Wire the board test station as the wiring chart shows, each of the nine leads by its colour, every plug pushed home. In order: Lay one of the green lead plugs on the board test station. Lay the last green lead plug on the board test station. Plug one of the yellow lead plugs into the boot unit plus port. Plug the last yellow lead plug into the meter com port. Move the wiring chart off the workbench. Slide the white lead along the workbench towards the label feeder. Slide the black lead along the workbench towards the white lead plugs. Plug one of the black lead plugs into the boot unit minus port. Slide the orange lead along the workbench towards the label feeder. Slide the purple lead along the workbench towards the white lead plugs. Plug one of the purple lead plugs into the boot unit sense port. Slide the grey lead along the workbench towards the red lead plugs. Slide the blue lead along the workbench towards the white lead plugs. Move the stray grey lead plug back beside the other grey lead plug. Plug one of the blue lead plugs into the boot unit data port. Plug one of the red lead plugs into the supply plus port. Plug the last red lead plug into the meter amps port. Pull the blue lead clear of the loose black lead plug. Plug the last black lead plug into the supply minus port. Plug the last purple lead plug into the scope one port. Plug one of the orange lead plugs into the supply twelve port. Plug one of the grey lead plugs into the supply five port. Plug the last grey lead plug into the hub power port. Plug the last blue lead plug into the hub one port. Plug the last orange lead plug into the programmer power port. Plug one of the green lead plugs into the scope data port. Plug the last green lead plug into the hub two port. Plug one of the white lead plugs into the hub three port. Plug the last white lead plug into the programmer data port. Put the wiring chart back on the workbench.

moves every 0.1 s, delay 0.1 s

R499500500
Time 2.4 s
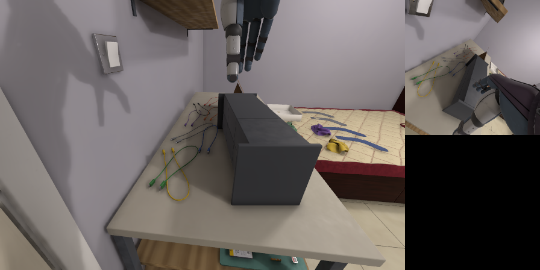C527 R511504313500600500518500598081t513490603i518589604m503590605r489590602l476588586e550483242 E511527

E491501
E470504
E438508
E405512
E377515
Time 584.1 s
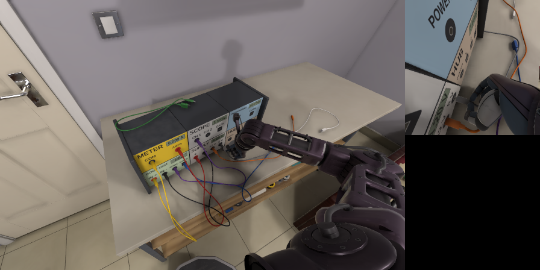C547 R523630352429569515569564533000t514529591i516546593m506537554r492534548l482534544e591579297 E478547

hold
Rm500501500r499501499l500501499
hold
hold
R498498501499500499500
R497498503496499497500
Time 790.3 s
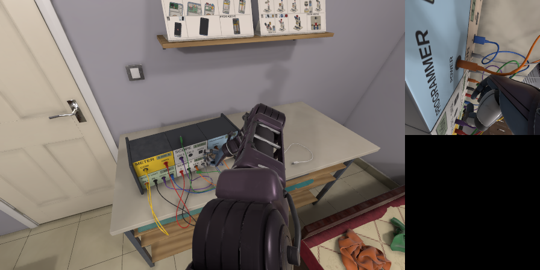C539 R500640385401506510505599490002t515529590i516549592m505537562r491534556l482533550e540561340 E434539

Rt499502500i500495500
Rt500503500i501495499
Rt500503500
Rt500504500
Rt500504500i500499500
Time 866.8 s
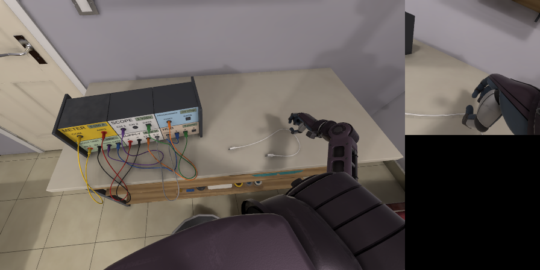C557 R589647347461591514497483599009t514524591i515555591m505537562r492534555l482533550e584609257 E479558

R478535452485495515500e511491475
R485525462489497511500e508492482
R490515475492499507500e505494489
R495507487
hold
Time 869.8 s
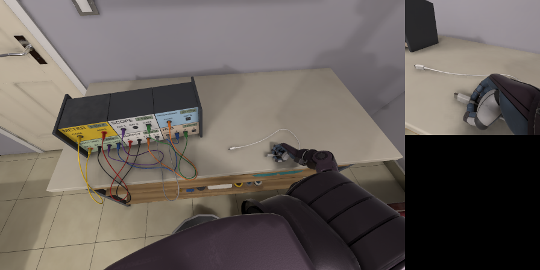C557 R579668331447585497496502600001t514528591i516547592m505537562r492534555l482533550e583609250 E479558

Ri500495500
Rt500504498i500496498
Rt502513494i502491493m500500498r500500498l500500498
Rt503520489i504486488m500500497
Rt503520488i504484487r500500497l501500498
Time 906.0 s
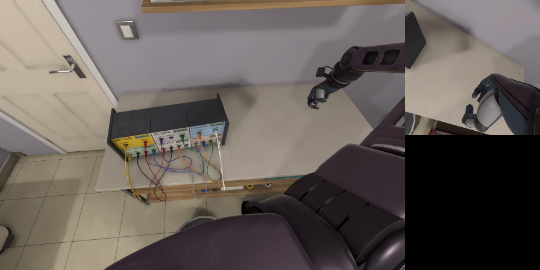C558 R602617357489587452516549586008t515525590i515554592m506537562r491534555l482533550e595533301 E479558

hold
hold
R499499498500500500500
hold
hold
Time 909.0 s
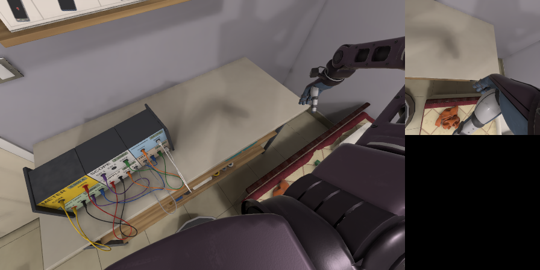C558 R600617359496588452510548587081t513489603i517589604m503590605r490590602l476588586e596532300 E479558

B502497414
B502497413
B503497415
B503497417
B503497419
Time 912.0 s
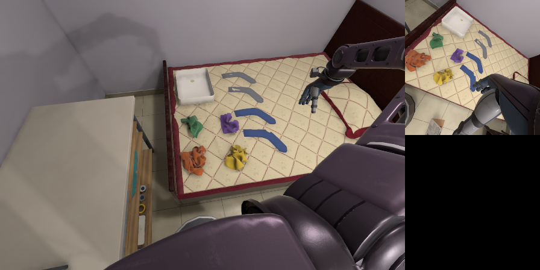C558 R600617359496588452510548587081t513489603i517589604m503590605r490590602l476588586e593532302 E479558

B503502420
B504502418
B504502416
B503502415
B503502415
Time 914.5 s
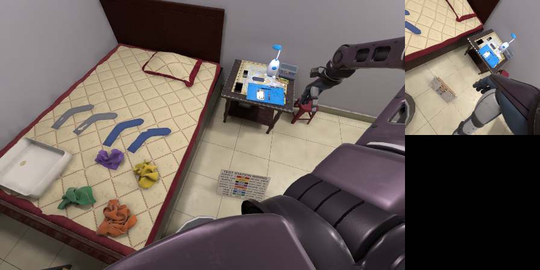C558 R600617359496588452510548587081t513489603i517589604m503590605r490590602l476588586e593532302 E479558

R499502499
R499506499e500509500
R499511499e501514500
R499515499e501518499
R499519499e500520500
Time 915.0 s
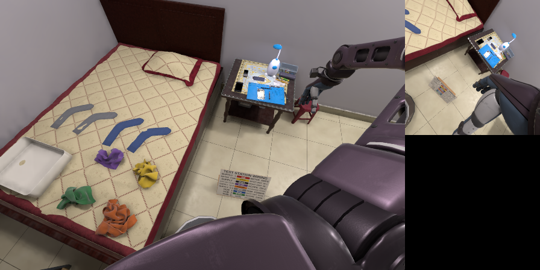C558 R600617359496588452510548587081t513489603i517589604m503590605r490590602l476588586e593533303 E479558

R499523498e500524501
R499526499e500526501
R499524499e500525501
R499523499e500524500
R498521499e500523500
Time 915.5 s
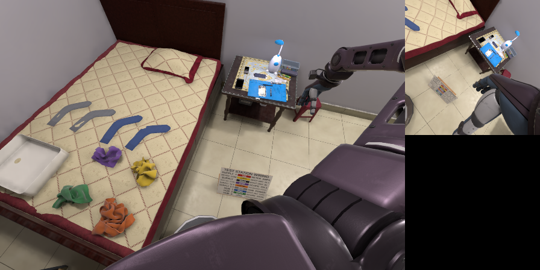C558 R600619359496588452510548587081t513489603i517589604m503590605r490590602l476588586e593535303 E479558

R498520498e500522500
R499521499e500524500
R499523499e501526500
R499522499e501525500
R499521499e500523500
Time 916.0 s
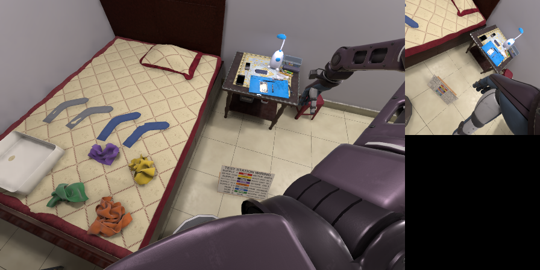C558 R600619359496588452510548587081t513489603i517589604m503590605r490590602l476588586e593535303 E479558

R499521499e500524500
R499523499e500525500
R499523498e500524500
R499522498e501524500
R499520499e501523500
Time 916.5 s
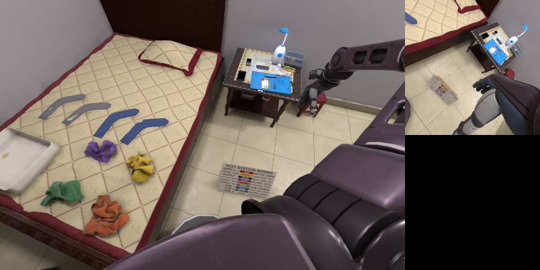C558 R600619359496588452510548587081t513489603i517589604m503590605r490590602l476588586e593533303 E479558

R499518499e500521500
R499521499e500523500
R499521499e500524500
R499523499e500525500
R499523499e500525500
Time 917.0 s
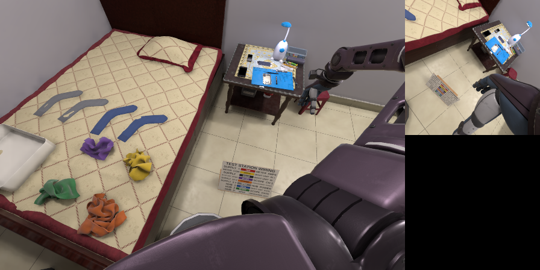C558 R600619359496588452510548587081t513489603i517589604m503590605r490590602l476588586e593533303 E479558

R499523499e500525500
R499522499e501525500
R499522499e501524500
R499520499e500522500
R499521499e500523500
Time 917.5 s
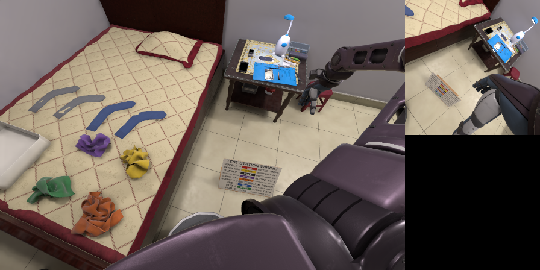C558 R600619359496588452510548587081t513489603i517589604m503590605r490590602l476588586e593535303 E479558

R499521499e500524500
R499523499e500525500
R499522499e500525500
R499522499e500525500
R499521499e501524499
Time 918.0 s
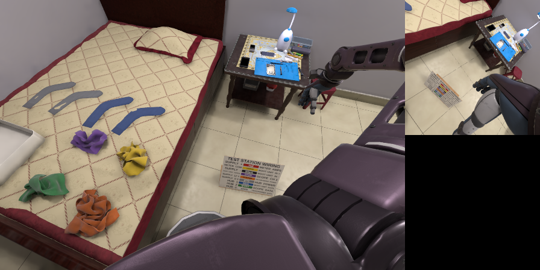C558 R600618359496588452510548587081t513489603i517589604m503590605r490590602l476588586e593533303 E479558

R499518499e501522499
R499513499e501518499
R499509499
R499505499
hold
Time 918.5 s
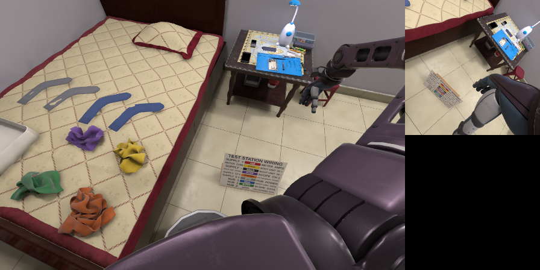C558 R600617359496587452510548587081t513489603i517589604m503590605r490590602l476588586e593532302 E479558

hold
hold
Re500503500
R499502499
R499505499e500508500
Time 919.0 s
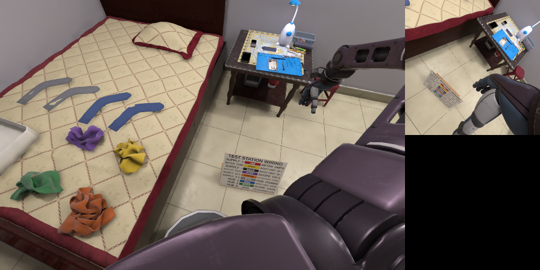C557 R600617359496588452510548587081t513489603i517589604m503590605r490590602l476588586e593532303 E479558

R499509500e500512500
R500514499e501517500
R500518499e500520500
R499523499e500524500
R499527499e500528501
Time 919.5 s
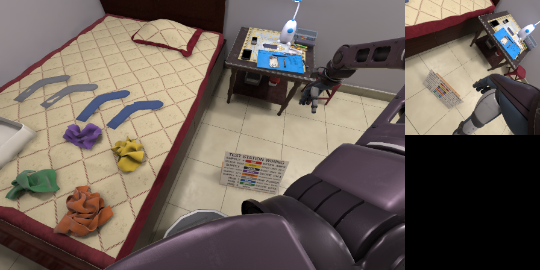C557 R600617359496588452510548587081t513489603i517589604m503590605r490590602l476588586e593531303 E479558

R499529500e500529502
R499526499e500526501
R499524499e500525501
R499523499e500525500
R499523499e500526500
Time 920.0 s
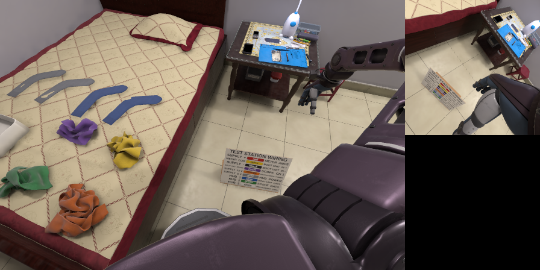C557 R600618359496588452510548587081t513489603i517589604m503590605r490590602l476588586e593532303 E479558

R499522499e501525500
R499521499e500524500
R500523499e500525500
R500524499e500525500
R499523499e500525500
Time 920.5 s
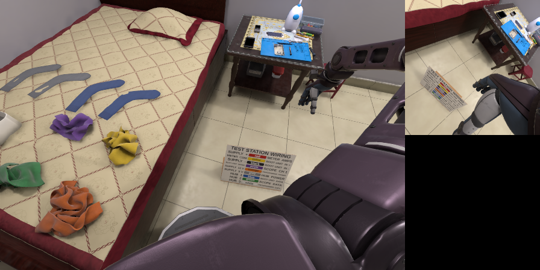C558 R600618359496588452510548587081t513489603i517589604m503590605r490590602l476588586e593532303 E479558

R499522499e500525500
R499523499e500526500
R499525499e500527500
R499525500e500527500
R499525500e500527500
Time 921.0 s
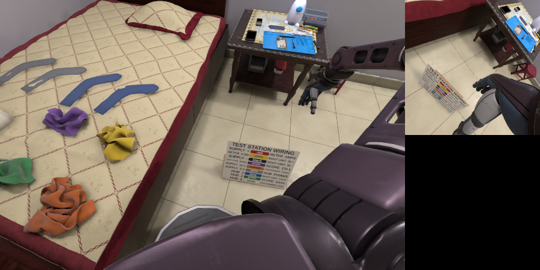C558 R600618359496588452510548587081t513489603i517589604m503590605r490590602l476588586e593532303 E479558

R500524499e500526500
R500525499e500526500
R499524499e500526500
R499523499e500525500
R499523499e501526500
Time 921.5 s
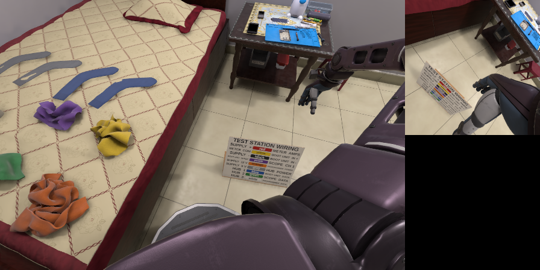C558 R600618359496588452510548587081t513489603i517589604m503590605r490590602l476588586e593532303 E479558

R499524500e500526500
R500524500e500526500
R500523499e500525500
R500524499e500525500
R499523499e500525500
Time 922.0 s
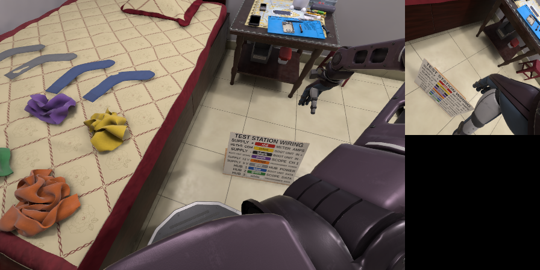C558 R600618359496588452510548587081t513489603i517589604m503590605r490590602l476588586e593532303 E479558

R499521499e501524500
R499518499e501521499
R499514499e501518499
R500510500e500513499
R500505500e500508499
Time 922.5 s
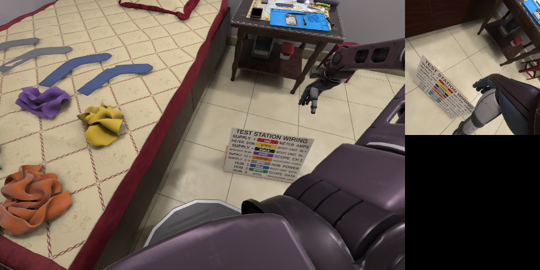C558 R600617359496588452510548587081t513489603i517589604m503590605r490590602l476588586e593533303 E479558

hold
R499500499
hold
hold
R493493508500501500500t500505501i500495501m500494499r500494500l500496502
R487486517499503500500t500512501i500488501m500488500r500488500l501491504
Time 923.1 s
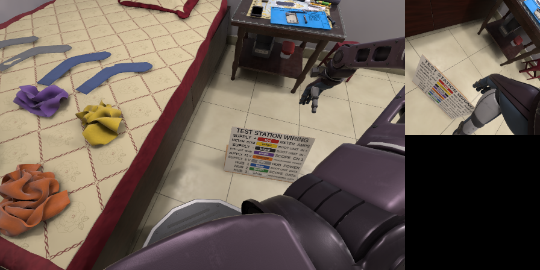C557 R600616360495588452510548587081t513490603i517588605m503588605r490589602l476587586e593532303 E479558

R482482522499503501500t500513501i500487501m500488500r500488500
R483482522499503501500t500513500i500488500m500488500r500488500
R483482522500503501500t500512500i500489500m500488500r500488500l500489503
R484483521500503500500t500509500i500496500m500497500r500494500l500493502
R489489513500502500500t500505500i500497500m500496500r500497500l500493501
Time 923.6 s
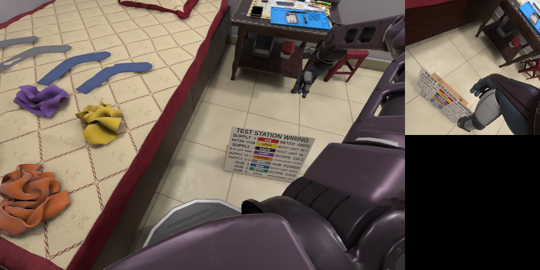C558 R592607370492587451514550586048t513509604i517569606m503570605r490570602l477573592e585531311 E479558

R495495505t500510499i500495499m500497499r500498500l500497500
Rt501520497i500489499m500493499
Rt500504500i500498500m500498500
Rt500492501i500503501
hold
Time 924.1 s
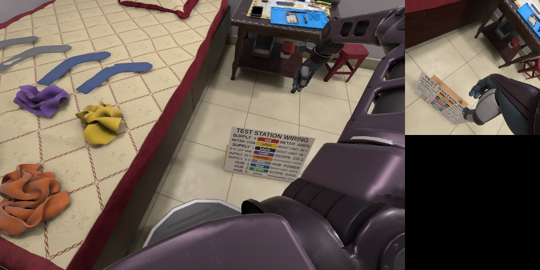C558 R591606372492587451515550585034t513519604i517565605m504567605r490568602l477570592e583531312 E479558

hold
R501499499
Rt500499500
hold
hold
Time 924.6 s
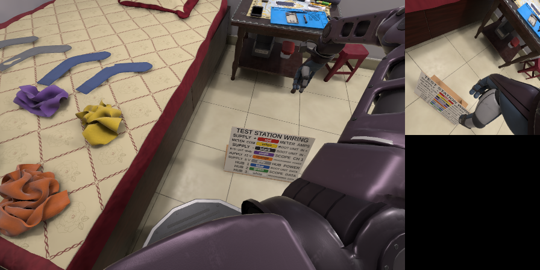C558 R591606372492587451515550585044t513511605i517567606m503567605r490568602l477570592e583531312 E479558

hold
R500502500
R500506500e498507502
R499511499e498513501
R499517499e499519500
R499521499e500524500
R500525500e500527501
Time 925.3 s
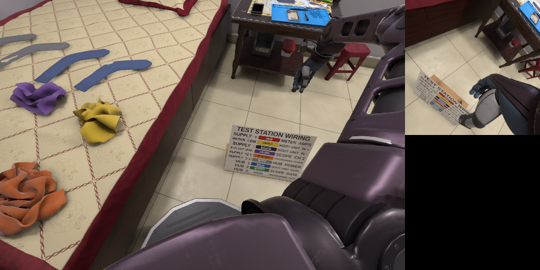C558 R591606372492587451515550585044t513511605i517567606m503567605r490568602l477570592e583531312 E479558

R500530499e500530502
R500530499e500530502
R499529499e500529501
R499525499e500527501
R499524499e500526500
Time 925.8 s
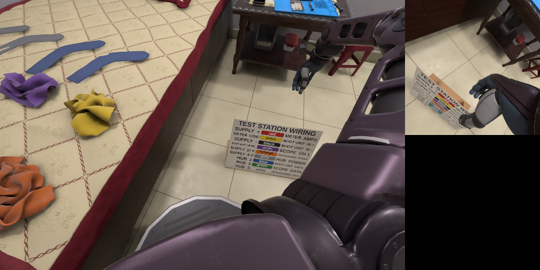C558 R591608372492587451515550585044t513511605i517567606m503567605r490568602l477570592e583531313 E479558

R500525499e500527501
R500525500e500527501
R500523500e500525501
R499520499e500523500
R499521499e500524500
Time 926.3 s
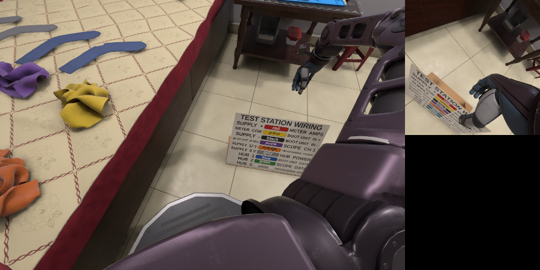C558 R591608372492587451515550585044t513511605i517567606m503567605r490568602l477570592e583532313 E479558

R500524499e500526500
R500525500e500527501
R500523499e500525500
R499522499e500525500
R499524499e500526500
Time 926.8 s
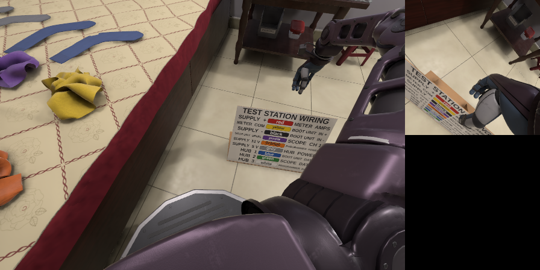C558 R591608372492587451515550585044t513511605i517567606m503567605r490568602l477570592e583532313 E479558

R500525500e500527501
R500523500e500526501
R500522499e500525500
R499520499e500524499
R500517499e500521499
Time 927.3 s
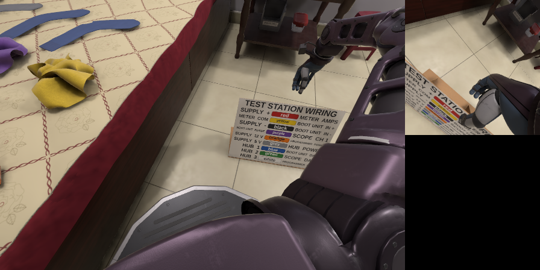C558 R591607372492587451515550585044t513511605i517567606m503567605r490568602l477570592e583532312 E479558

R500511500e500515500
R499506500e501509500
R499501500e500503501
hold
hold
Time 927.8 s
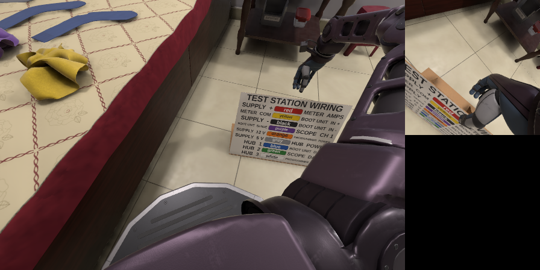C558 R591606372492587451515550585044t513511605i517567606m503567605r490568602l477570592e583531312 E479558

R500501499
R499505496
R497511493
R496514492
R497515492
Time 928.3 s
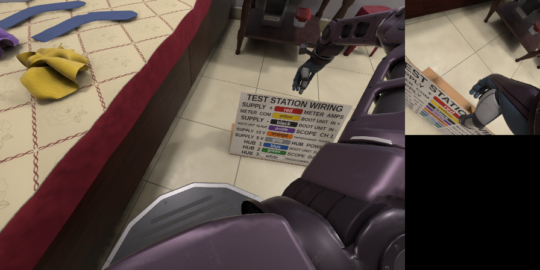C558 R591608371492587451515550585044t513511605i517567606m503567605r490568602l477570592e584531312 E479558

R497514491500501500500
R497514491
R497514492
R497514492
R497514491
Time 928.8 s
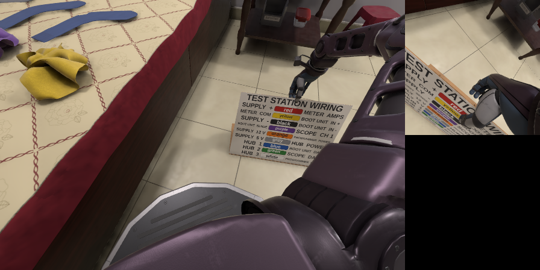C558 R589616367491587451516550585044t513511605i517567606m503567605r490568602l477570592e586532311 E479558

R497513492
R498509494
hold
hold
hold
